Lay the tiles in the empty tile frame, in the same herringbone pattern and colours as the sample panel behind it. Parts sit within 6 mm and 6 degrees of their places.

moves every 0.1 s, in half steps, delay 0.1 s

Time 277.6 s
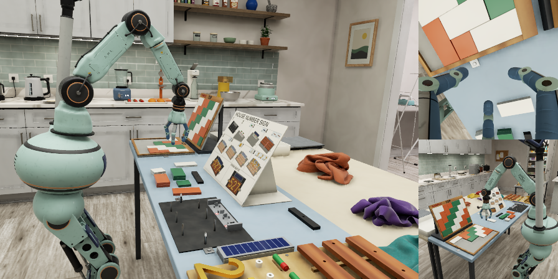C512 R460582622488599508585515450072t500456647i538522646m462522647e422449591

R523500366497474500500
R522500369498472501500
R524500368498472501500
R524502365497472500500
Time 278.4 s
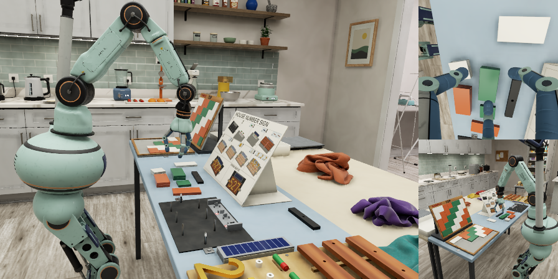C512 R470582564485599503598515488072t500456647i538522646m462522647e428449566

R524514368497474500500
R524530368497474500500
R525548366497472500500
R524556375497474500500
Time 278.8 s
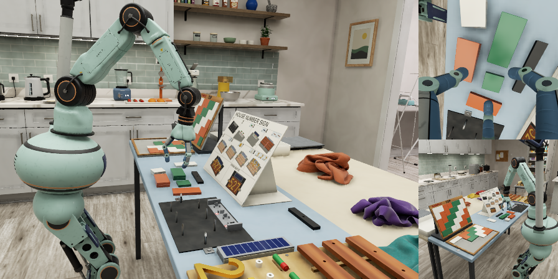C512 R474586536485599500598515508072t500456647i538522646m462522647e435456552

R519554391497478500500
R514538426497484500500
R509522460497492500500
R506510485
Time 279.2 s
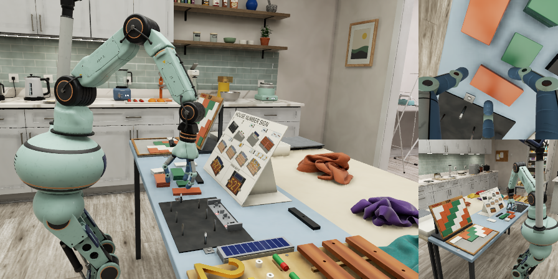C512 R477595516484599498596516522072t500456647i538522646m462522647e439464543

hold
hold
R500500500
hold
R498510501499502498500
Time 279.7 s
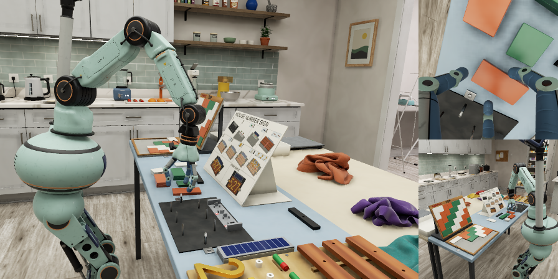C512 R478597515484599497596516523072t500456647i538522646m462522647e440465542

R498518501499504498500
R498518501
R498512501
hold
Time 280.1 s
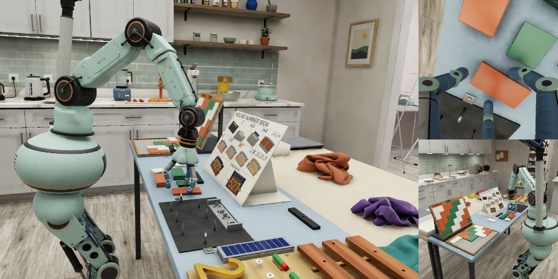C512 R477600515485599497597515521072t500456647i538522646m462522647e441467541

hold
hold
R502500499500502500500t500512500i490494500m510494500
R504500499
Rt500512500i490494500m511494500
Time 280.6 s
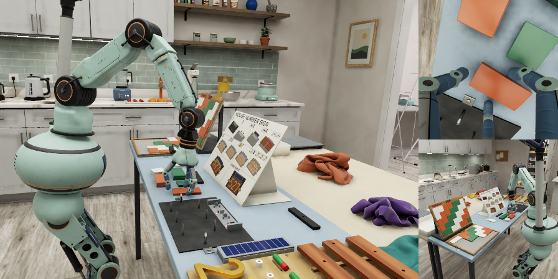C512 R477600515485599497597515520062t500462647i534520647m466520647e441467541

Rt500513500i490494500m511493500
Rt500501499i498499499m502499499
Rt500502498i493497497m507497497
hold
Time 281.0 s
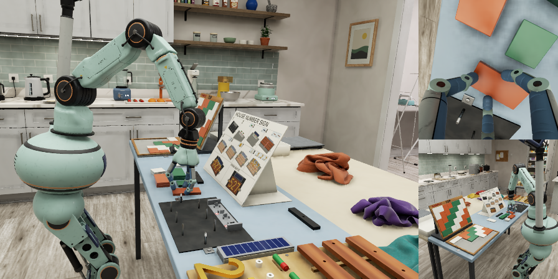C512 R478600515485599497597515520046t500472646i529515647m471515647e441467541

Rt500505499i491496498m509496498
Rt500505499i490496497m510496497
Rt500505499i489496497m511495497
Rt500504499i488496497m512496496
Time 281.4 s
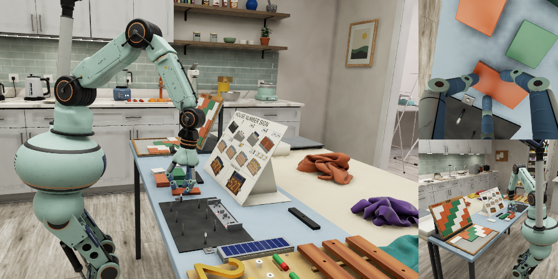C512 R478600515485599497597515520041t500476645i528513646m472513646e441467541

Rt500503499i487496496m514496496
Rt500503499i486496496m515496495
Rt500503499i485495495m516495495
Rt500503499i483495494m517495494
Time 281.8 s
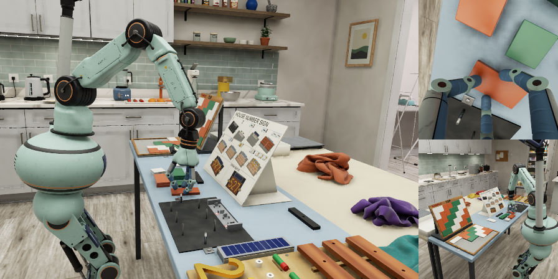C512 R478600515485599497597515520038t500480643i528511646m472511646e441467541

Rt500503499i482495494m518495494
R500500500
R500498500
R500492500
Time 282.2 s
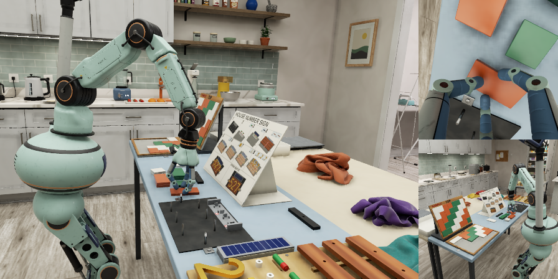C512 R478600515485599497597515520035t500484642i528509646m472509646e441467541

R498480504
R493458521
R487440545
R479432580501498502500
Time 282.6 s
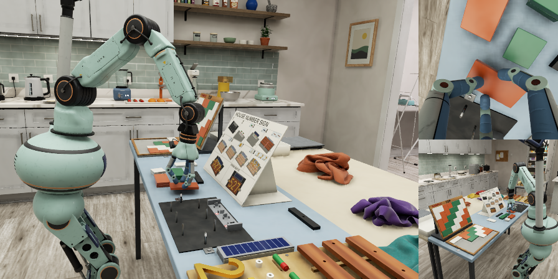C512 R476592519485599497597515520035t500484642i528509646m472509646e437460545

R470440605
R468460619500498500500
R468480621500498500500
R468494621501498502500
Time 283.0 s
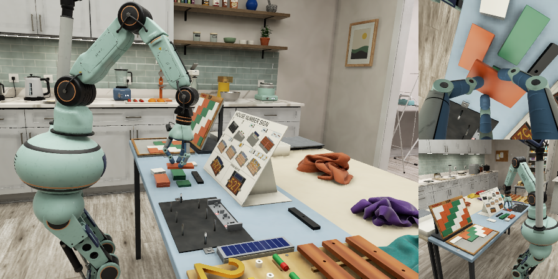C512 R470582544485599496596515521034t500484642i528509646m472509646e429449560

R464498624
R466500623503498500500
R467500624503498500500
R467500624503498500500
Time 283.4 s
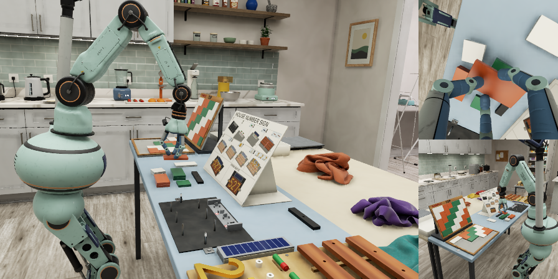C512 R463582571485599496596515523034t500484642i528509646m472509646e425446573

R466502625503498500500
R467500624503498500500
R467500624501498502500
R468500621501498502500
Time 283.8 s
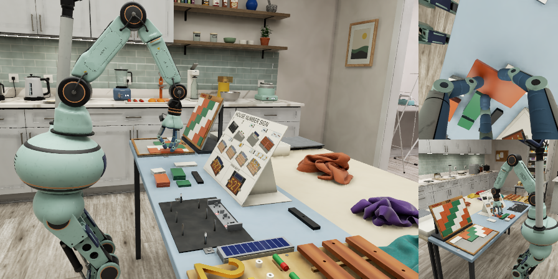C512 R455582598485599495596515525034t500484642i528509646m472509646e421446585

R466500623503498500500
R467500624503498500500
R467500624503498500500
R467500624503498500500
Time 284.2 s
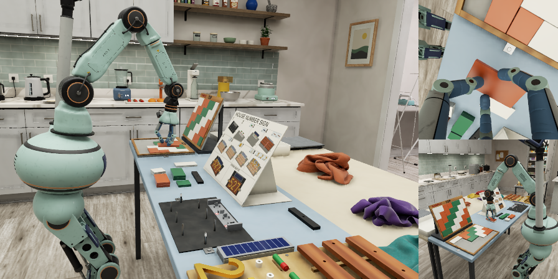C512 R448582624485599495595515526034t500484642i528509646m472509646e417448598

R467500624503498500500
R466500625
R466500625503498500500
R468500621
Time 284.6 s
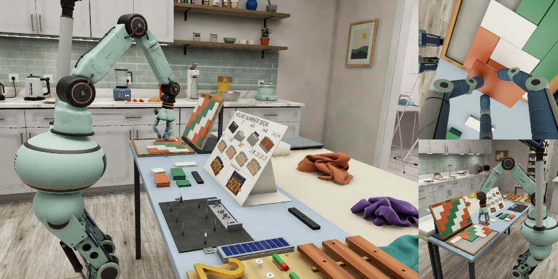C512 R440582651486599495595515528034t500484642i528509646m472509646e414453611

R468502621501498502500
R467504624501496502500
R468512621
R467524624
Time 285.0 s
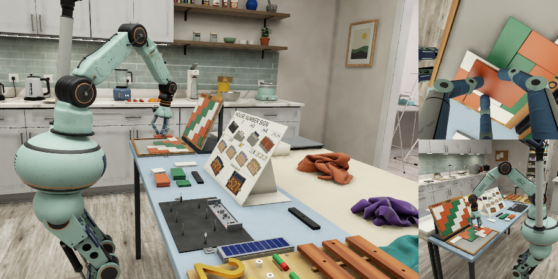C512 R434583675485599495594516530034t500484642i528509646m472509646e411459621

R468536621503498500500
R470540612
R476536592502498499500
R484524561
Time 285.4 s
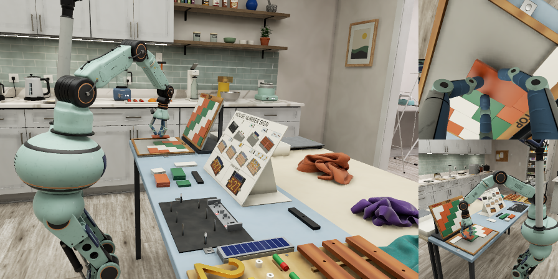C512 R427591702486599494594515531034t500484642i528509646m472509646e407479639

R492512529
R500504510
R501502502
hold
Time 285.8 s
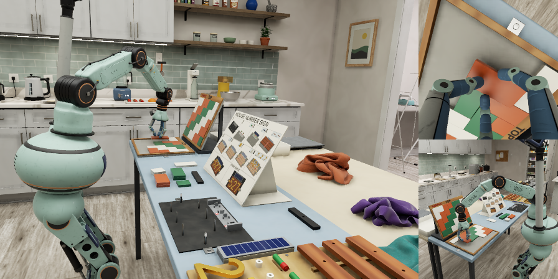C512 R426593706486599495594515531034t500484642i528509646m472509646e407483642

hold
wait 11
R501504502
R502510503497500500500
R502512503
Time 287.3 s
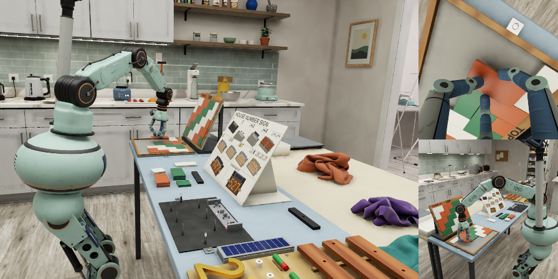C512 R426594706486599495594515531034t500484642i528509646m472509646e407484642

R501512502
R500512500
R502510499
R503504498
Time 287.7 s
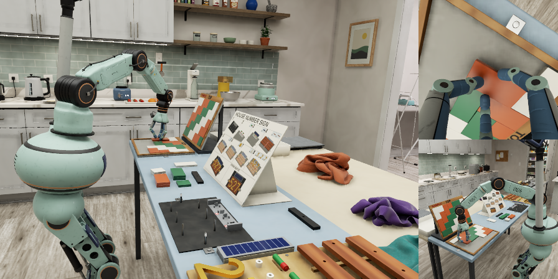C512 R426597706486599494594515531034t500484642i528509646m472509646e407486643

R505502496
hold
hold
R500498500
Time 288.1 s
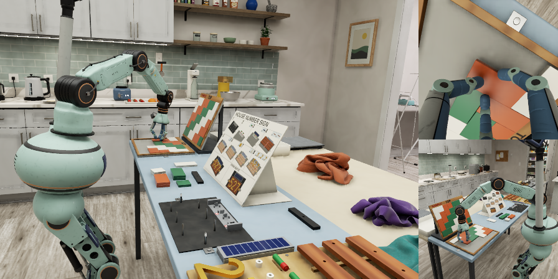C512 R427597706486599494594515531034t500484642i528509646m472509646e408486643

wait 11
Rm517494494
R497498500t500496501i486499496m513497495
R497494500t500486503i496505499m503503499
R499486496t500479504i505510500m494509500
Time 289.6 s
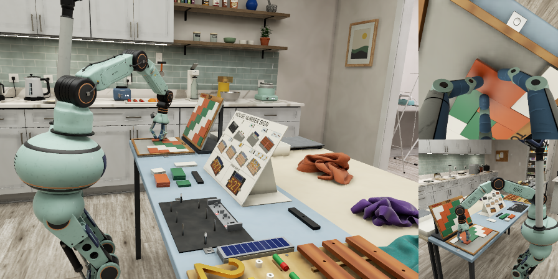C512 R427597706486599494594515531038t500479644i528510646m472509646e407486643

R505470481500496500500t500481503i508509501m492509501
R512454463500492500500i508507500m493509500
R522446430500484500500i504503500m497505500
R528448402500474500500t500499500
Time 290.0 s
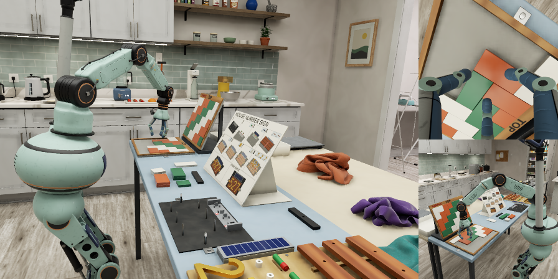C512 R429589700486599494592515535063t500461647i535519646m465518646e408479639

R534464387500470500500
R538480379498470501500
R538494379497470500500
R536500381497470500500
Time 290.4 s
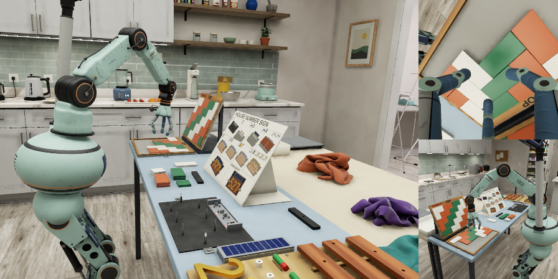C512 R437582672488599491581515557064t500460647i535520646m465520646e411460622

R536502381497468500500
R536500381499468498500
R536500381499470498500
R538500379497470500500
